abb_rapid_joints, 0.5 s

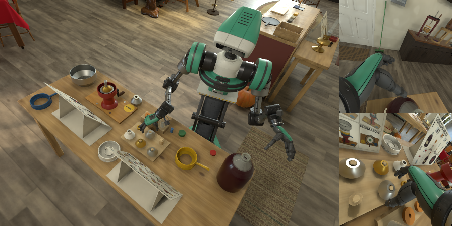R joints 1 26 -4 118 -10 -98 67, 419 -354 71, 1 -1 -100, 50 -87 1, 83, tips 15 -2 125, 24 95 125, 6 96 125, -10 40 66, -21 39 60. L joints 19 13 8 135 -14 -95 85, 498 353 340, 79 -14 -59, -17 -99 0, 96, tips 15 12 123, 21 -106 124, 4 -106 125, -13 -107 122, -28 -104 102. Torso joints 300. Base. Camera 1197 -58 1182, -65 -15 -74, -32 94 9
T_ROB_R: MoveAbsJ [0.7,25.6,-4.2,118.3,-9.7,-97.9,67.1], vmax, fine, tool0;
T_ROB_R: g_MoveTo 82.6;
T_ROB_R: Set_thumb [15.1,-2.0,124.8];
T_ROB_R: Set_index [23.6,95.4,125.4];
T_ROB_R: Set_middle [6.3,95.7,125.3];
T_ROB_R: Set_ring [-9.9,40.2,66.5];
T_ROB_R: Set_little [-21.3,39.0,60.0];
T_ROB_L: MoveAbsJ [18.6,13.2,8.2,135.2,-13.6,-94.6,85.3], vmax, fine, tool0;
T_ROB_L: g_MoveTo 96.0;
T_ROB_L: Set_thumb [15.1,12.0,123.1];
T_ROB_L: Set_index [21.1,-105.7,124.2];
T_ROB_L: Set_middle [4.0,-106.2,125.3];
T_ROB_L: Set_ring [-12.5,-106.9,121.5];
T_ROB_L: Set_little [-28.1,-104.4,102.2];
Set_torso [299.7];
Set_base [0.0,0.0,0.0];

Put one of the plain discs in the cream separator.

T_ROB_R: MoveAbsJ [-1.0,24.8,-6.9,113.0,-12.1,-91.9,70.8], vmax, fine, tool0;
T_ROB_R: g_MoveTo 82.8;
T_ROB_R: Set_thumb [15.2,-1.8,125.0];
T_ROB_R: Set_index [23.6,94.8,125.4];
T_ROB_R: Set_middle [6.3,96.1,125.3];
T_ROB_R: Set_ring [-10.0,40.1,66.0];
T_ROB_R: Set_little [-21.1,39.1,60.1];
Set_base [0.0,0.1,0.0];
